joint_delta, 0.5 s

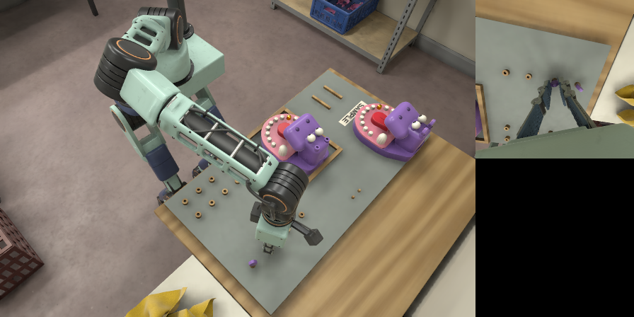R joints 50 61 63 76 -54 75 -11, 602 -166 53, 0 0 -100, 44 -90 0, 19. Torso joints 310. Base. Camera 741 -418 865, -38 38 -85, 70 71 0

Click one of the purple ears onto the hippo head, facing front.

R499463525514522525544492 B500500500
